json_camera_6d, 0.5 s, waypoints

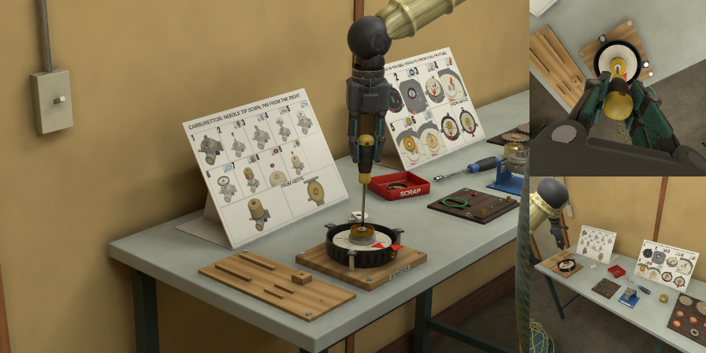R 206 -53 1798, 1 94 34, 100 -1 1, 31. Camera 809, -1 -94 -34
{"arm": {"position": [0.206, -0.053, 1.798], "rotation": [-0.008, -0.342, 0.940, 1.000, -0.009, 0.005], "gripper": 0.031}}

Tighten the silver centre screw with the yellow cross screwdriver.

{"arm": {"position": [0.200, -0.050, 1.800], "rotation": [0.905, -0.147, 0.400, 0.426, 0.311, -0.850], "gripper": 0.000}}
